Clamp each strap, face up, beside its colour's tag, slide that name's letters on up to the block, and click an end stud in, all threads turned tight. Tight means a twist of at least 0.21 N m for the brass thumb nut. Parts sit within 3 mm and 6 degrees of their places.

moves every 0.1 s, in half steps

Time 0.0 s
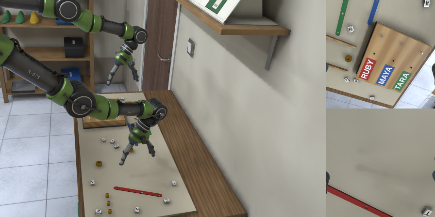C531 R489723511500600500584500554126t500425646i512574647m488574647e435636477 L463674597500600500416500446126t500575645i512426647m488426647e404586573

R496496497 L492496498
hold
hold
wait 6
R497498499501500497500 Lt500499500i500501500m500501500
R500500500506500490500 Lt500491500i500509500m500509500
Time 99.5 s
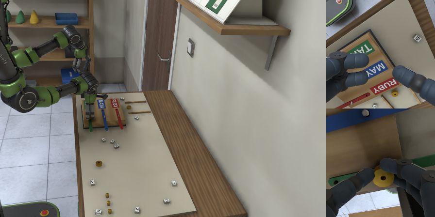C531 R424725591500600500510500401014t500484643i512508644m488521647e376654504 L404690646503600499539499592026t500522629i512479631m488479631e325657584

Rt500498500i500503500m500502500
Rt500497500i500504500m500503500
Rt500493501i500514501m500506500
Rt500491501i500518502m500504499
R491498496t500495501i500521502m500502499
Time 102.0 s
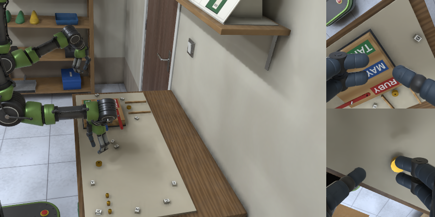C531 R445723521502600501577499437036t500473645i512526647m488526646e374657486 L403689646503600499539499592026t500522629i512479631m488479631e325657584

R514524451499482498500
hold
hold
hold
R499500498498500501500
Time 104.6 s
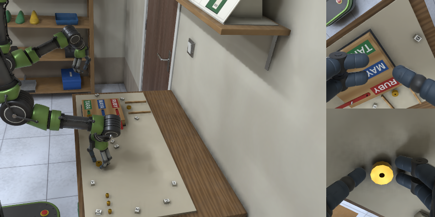C531 R447736515500600500582500443036t500473645i512526647m488526646e381656487 L403689646503600500539499592026t500522629i512479631m488479631e325657584

Rt500511500i500488500m500489500
Rt500511500
Rt500501500i500498500m500499500
Rt500504498i500497498m500497499
Rt500508496i500495497m500494497
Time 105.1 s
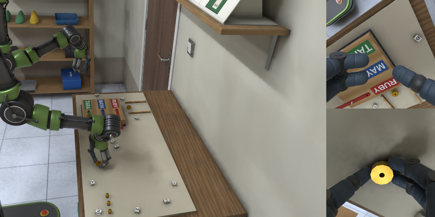C531 R447736515500600500582500443020t500481645i512517646m488520646e381656487 L403689646503600499539499592026t500522629i512479631m488479631e325657584

R498496501t500511496i500492497m500492497
R498482501502492492500t500509497
R498466505505482484500t500506499i500495499m500494499
R501462513505452472500
R506466524505420463500
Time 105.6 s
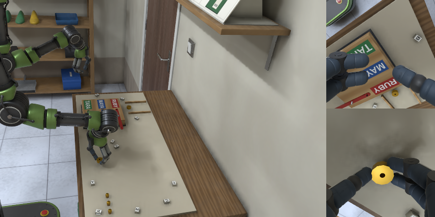C531 R448731516510599503590492457019t500482645i512516646m488519646e377657486 L403689646503600500539499592026t500522629i512479631m488479631e325657584

R511476533498396464500t500507498i500494498m500493498
R514480538491384468500t500509497i500493498m500492498
R517484539483380477500t500510496i500492497m500491497
R518484540477378483500t500511496i500491497m500490497
R518484540474380487500
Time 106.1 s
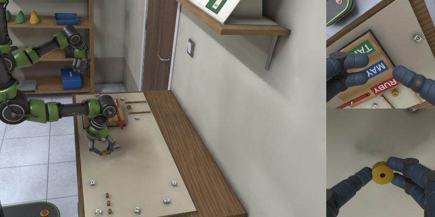C531 R452728524524597511588474540018t500483645i512516646m488519646e376657489 L403689646503600500539499592026t500522629i512479631m488479631e325657585

R515484540472380490500
R515482540471380498500
R517482539470380508500
R520482539470382519500
R520484539469384526500
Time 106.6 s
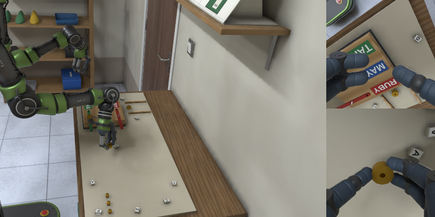C531 R456724533511599507524490597018t500483645i512516646m488518646e382655496 L403689646503600500539499592026t500522629i512479631m488479631e325657584

R520484539474382524500
R517484539483378514500
R516484537492376507500
R516482537497376502500
R516482537500376500500
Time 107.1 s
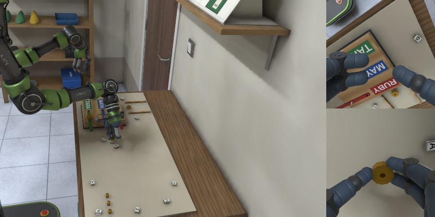C531 R460721541499600500439500580018t500483645i512516646m488518646e384653501 L403689646503600499539499592026t500522629i512479631m488479631e325657584

R516484537499376498500
R516484537502374499500
R516484537502376499500
R518484536502380499500
R516486532501390497500
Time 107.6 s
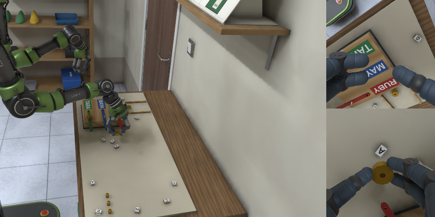C531 R463719549499600500400499510018t500483645i512516646m488518646e379655497 L403689646503600499539499592026t500522629i512479631m488479631e325657584

R515486526501410497500
R511490519501432497500
R506492510502458499500
Rt500506498i500495498m500493497
hold
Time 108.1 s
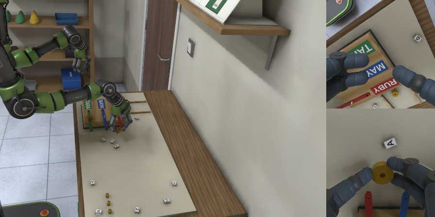C531 R466717553500600500407500463018t500482645i512516646m488518646e380655496 L403689646503600499539499592026t500522629i512479631m488479631e325657584

R499498498
Rm500493498
hold
B500503500
B501512500
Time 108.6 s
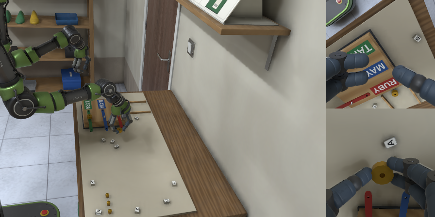C531 R466717554500600500407500463018t500482645i512516646m488519646e380655496 L403689646503600500539499592026t500522629i512479631m488479631e325657585

B503524500
B505537500
B506548500
B507555499
B507558499
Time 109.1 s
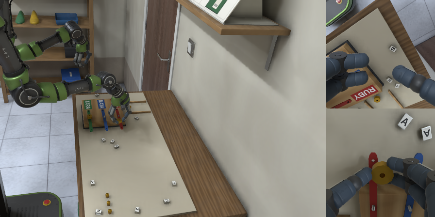C531 R463717577500600500407500463018t500482645i512516646m488519646e377655516 L400690669503600499539499592026t500522629i512479631m488479631e323657605

B507558500
B506554500
B506547500
B505537500
B503526500
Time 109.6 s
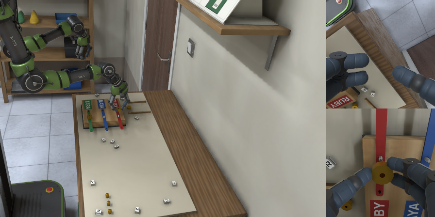C531 R459717601500600499407500463018t500482645i512516646m488519646e373655543 L396690693503600499539500592026t500522629i512479631m488479631e318657631

B501513500
hold
R498498492502500499500
hold
hold
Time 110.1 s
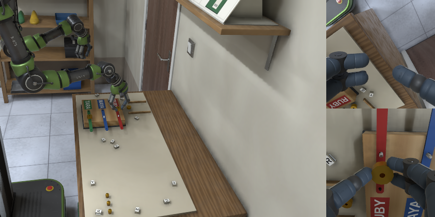C531 R459717602500600500407500463018t500482645i512516646m488519646e372655545 L396689695503600500539499592026t500522629i512479631m488479631e318657634

hold
hold
hold
hold
hold
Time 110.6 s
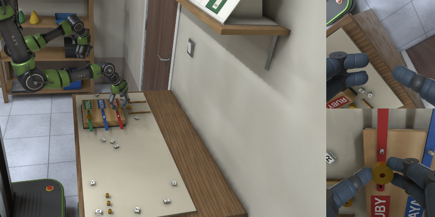C531 R458717604500600500407500463018t500482645i512516646m488519646e372655546 L396690696503600499539500592026t500522629i512479631m488479631e318657635

R500504496
R501510497
hold
hold
R499500498
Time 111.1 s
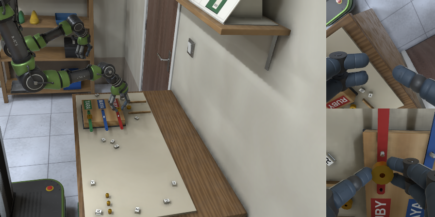C531 R459718603500600500407500463018t500482645i512516646m488519646e372655546 L396689696503600499539499592026t500522629i512479631m488479631e318657635

hold
hold
hold
R500504488500498500500
R504510479500496500500
R503516477500496500500
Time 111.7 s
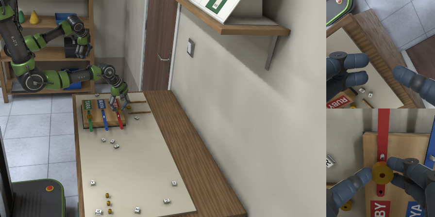C531 R459719602500600500408500462018t500482645i512516646m488519646e372655545 L396689696503600499539499592026t500522629i512479631m488479631e318657635

R502516483
R500514491
R500514496
R499514498
R497514499
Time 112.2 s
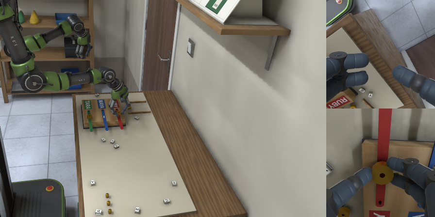C531 R460723600500600500408500461018t500482645i512516646m488519646e372655545 L396689696503600499539499592026t500522629i512479631m488479631e318657635

hold
hold
R499500498
Rt500508498m500492498
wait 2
R498498497500538500500t500508497m500492497
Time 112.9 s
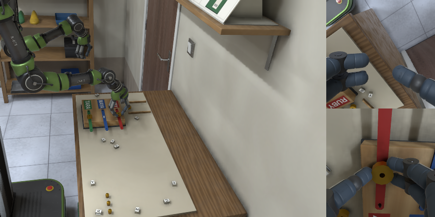C531 R460724600500600500408500461018t500482645i512516646m488518646e372655545 L396689696503600499539499592026t500522629i512479631m488479631e318657635

R498500497500576500500
R496500497500610500500t500509497i500494499m500491497
R496498497500624500500
R496498497499632498500i500494498
R496498497499636498500t500511496i500494498m500491497
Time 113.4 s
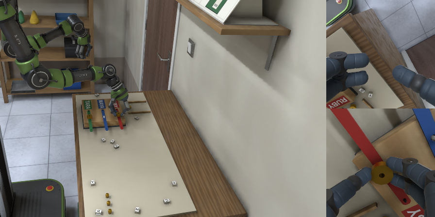C531 R459724600499600500405499531018t500482645i512515646m488518646e377653551 L396689696503600499539499592026t500522629i512479631m488479631e318657635

R496498497499636498500i500493498
R497498499500636500500
R497498499500636500500t500509497i500495498m500492497
R497498499500636500500t500508498i500496499m500493498
R497498499500636500500t500509497i500495498m500492497
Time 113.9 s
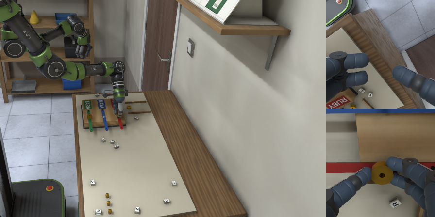C531 R459724600501600501475499597018t500482645i512515646m488518646e390646563 L396689696503600499539499592026t500522629i512479631m488479631e318657634

R498498501500636500500t500510496i500493498m500491497
R498498501501636502500t500511496
R498498501501636502500
R500498500501636502500
R501498502501636502500
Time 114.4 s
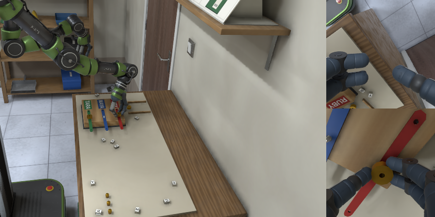C531 R459724600501600500567499574018t500482645i512515646m488518646e404636567 L396689696503600499539499592026t500522629i512479631m488479631e318657634

R501498502503636501500
R501498502503636501500
R503498501504636500500
R503498501504638500500
R502498499504638500500
